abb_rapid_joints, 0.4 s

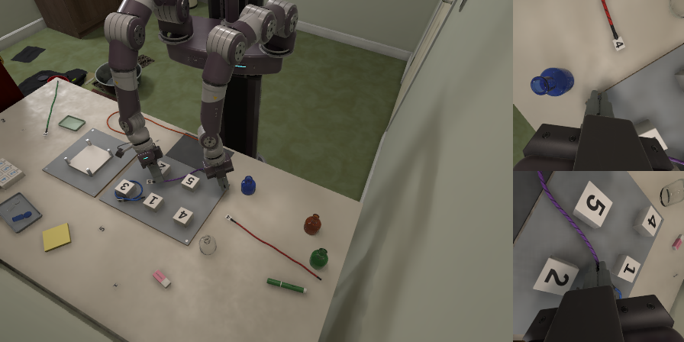R joints 7 51 47 68 -80 -23 -40, 507 -161 44, 33 34 -88, 83 34 44, 5. L joints -22 75 0 88 -48 20 95, 492 75 38, 14 22 -97, 48 -87 -13, 5. Torso joints 841. Base. Camera 1115 245 956, -61 -6 -79, -15 99 5
T_ROB_R: MoveAbsJ [7.3,51.5,46.8,68.0,-80.0,-22.6,-39.7], vmax, fine, tool0;
T_ROB_R: g_MoveTo 5.2;
T_ROB_L: MoveAbsJ [-22.2,75.1,-0.2,87.9,-47.6,20.4,95.3], vmax, fine, tool0;
T_ROB_L: g_MoveTo 5.2;
Set_torso [840.9];
Set_base [0.0,0.0,0.0];

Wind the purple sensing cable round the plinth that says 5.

T_ROB_R: MoveAbsJ [13.6,59.8,38.4,67.8,-91.7,-29.5,-33.3], vmax, fine, tool0;
T_ROB_R: g_MoveTo 0.0;
T_ROB_L: MoveAbsJ [-21.9,81.8,-4.4,78.4,-48.8,18.4,63.5], vmax, fine, tool0;
T_ROB_L: g_MoveTo 0.3;
